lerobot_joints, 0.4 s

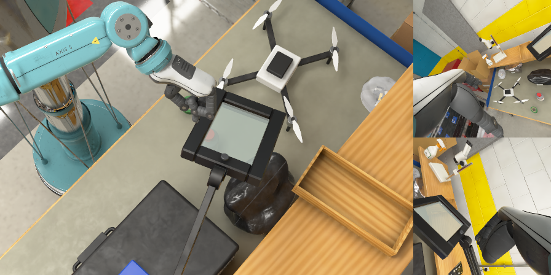R joints -14 130 27 100 82 -71 42, 464 -462 1694, 3 -43 -90, 95 -26 16, 0, tips 21 44 81, 18 46 124, 7 44 74. L joints 142 9 -83 82 104 -101 76, 346 -11 1794, 0 0 -100, -100 0 0, 96, tips 15 12 123, 21 -106 124, 4 -106 125. Torso joints 742. Camera 434 -831 2627, 5 33 -94, 100 -6 3
{"right_j1.pos": -13.6, "right_j2.pos": 130.5, "right_j3.pos": 27.0, "right_j4.pos": 100.1, "right_j5.pos": 81.6, "right_j6.pos": -71.4, "right_j7.pos": 42.3, "right_grip.pos": 0, "right_thumb_x.pos": 21.3, "right_thumb_y.pos": 44.0, "right_thumb_z.pos": 80.6, "right_index_x.pos": 17.6, "right_index_y.pos": 45.8, "right_index_z.pos": 123.8, "right_middle_x.pos": 6.5, "right_middle_y.pos": 44.0, "right_middle_z.pos": 74.1, "left_j1.pos": 142.4, "left_j2.pos": 9.2, "left_j3.pos": -83.4, "left_j4.pos": 82.4, "left_j5.pos": 104.2, "left_j6.pos": -100.8, "left_j7.pos": 75.6, "left_grip.pos": 100, "left_thumb_x.pos": 15.1, "left_thumb_y.pos": 11.9, "left_thumb_z.pos": 123.1, "left_index_x.pos": 21.2, "left_index_y.pos": -105.6, "left_index_z.pos": 124.3, "left_middle_x.pos": 4.1, "left_middle_y.pos": -106.1, "left_middle_z.pos": 125.3, "t1.pos": 741.7}

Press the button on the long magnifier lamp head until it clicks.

{"right_j1.pos": -13.3, "right_j2.pos": 130.6, "right_j3.pos": 27.0, "right_j4.pos": 100.2, "right_j5.pos": 82.0, "right_j6.pos": -71.9, "right_j7.pos": 42.1, "right_grip.pos": 0, "right_thumb_x.pos": 21.8, "right_thumb_y.pos": 45.3, "right_thumb_z.pos": 80.2, "right_index_x.pos": 17.2, "right_index_y.pos": 47.2, "right_index_z.pos": 124.7, "right_middle_x.pos": 6.6, "right_middle_y.pos": 43.9, "right_middle_z.pos": 74.0, "left_j1.pos": 142.4, "left_j2.pos": 9.2, "left_j3.pos": -83.4, "left_j4.pos": 82.4, "left_j5.pos": 104.2, "left_j6.pos": -100.8, "left_j7.pos": 75.6, "left_grip.pos": 100, "left_thumb_x.pos": 15.1, "left_thumb_y.pos": 11.9, "left_thumb_z.pos": 123.1, "left_index_x.pos": 21.2, "left_index_y.pos": -105.6, "left_index_z.pos": 124.3, "left_middle_x.pos": 4.1, "left_middle_y.pos": -106.1, "left_middle_z.pos": 125.3, "t1.pos": 741.7}
